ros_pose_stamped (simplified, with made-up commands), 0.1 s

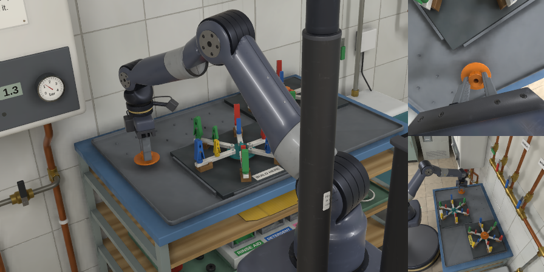R 601 161 48, 0 0 -100, -97 24 0, 30. Base. Camera -599 648 772, 77 -43 -47, -51 -86 -6
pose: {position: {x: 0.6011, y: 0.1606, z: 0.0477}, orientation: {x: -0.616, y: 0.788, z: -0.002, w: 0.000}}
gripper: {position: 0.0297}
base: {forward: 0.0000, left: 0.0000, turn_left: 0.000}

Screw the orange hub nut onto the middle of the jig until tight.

pose: {position: {x: 0.5860, y: 0.1298, z: 0.0836}, orientation: {x: -0.689, y: 0.725, z: -0.002, w: -0.001}}
gripper: {position: 0.0000}
